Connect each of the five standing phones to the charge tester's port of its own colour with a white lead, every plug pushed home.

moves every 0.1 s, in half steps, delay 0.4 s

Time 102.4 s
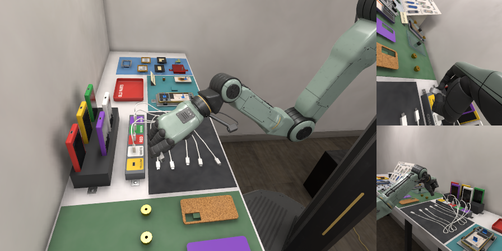C537 R485609361442581503451469418003t523540629i525570631m508554576r486552567e604609405

R481504505526470534500
R478506505525470533500
R469516506523472532500
R455528504520474529500
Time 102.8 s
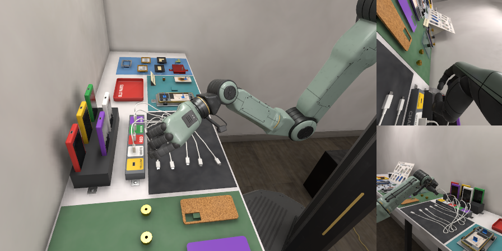C537 R481607362420560501482477404002t523541629i527570631m508554575r486552567e607610407

R452534502513482521500
R460534498t501511495i500488493
R476526498503498503500t501512494i500486492
R493516499
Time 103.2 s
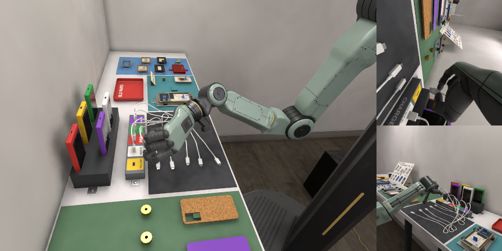C537 R473610363409540491507493400002t523541629i527570631m508554575r486552567e603609408

R500508500t501511495i502488493
Rt501507497i502492495
R500502500t501505498i502493496
R500502500i501493496
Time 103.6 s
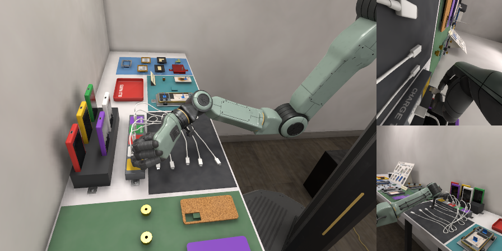C537 R467616362407536489511497401003t523540629i524570631m508554575r486552567e599607408

hold
hold
hold
R503502500502500504500
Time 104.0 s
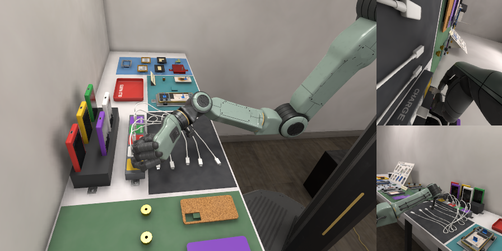C537 R467617362408536489511497401003t524540629i525569631m508554575r486552567e599607408

R504506498506498508500
R504506498
R501504498
R501504498
